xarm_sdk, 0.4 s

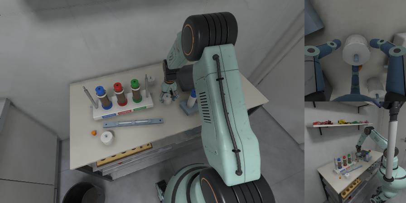R 501 -77 43, -4 0 -100, 64 77 -3, 70, tips 0 -42 146, 37 22 147, -37 22 146. Base. Head -19 55. Camera 38 186 747, 54 -19 -82, -33 -95 0
arm.set_servo_cartesian([501.0, -77.0, 43.0, -178.5, -1.4, 140.3])
arm.set_gripper_position(417)
arm.move_thumb(0.0, -42.1, 146.2)
arm.move_index(37.3, 22.0, 146.9)
arm.move_middle(-37.2, 21.8, 146.4)
base.move(0.0, 0.0, 0.0)
head.move(-19.1, 55.1)

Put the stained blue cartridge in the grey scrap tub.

arm.set_servo_cartesian([501.3, -76.0, 72.1, -178.5, -1.4, 140.3])
arm.set_gripper_position(420)
arm.move_thumb(0.0, -42.5, 146.3)
arm.move_index(38.0, 22.4, 147.0)
arm.move_middle(-37.3, 21.8, 146.2)
base.move(0.0, -0.1, 0.0)
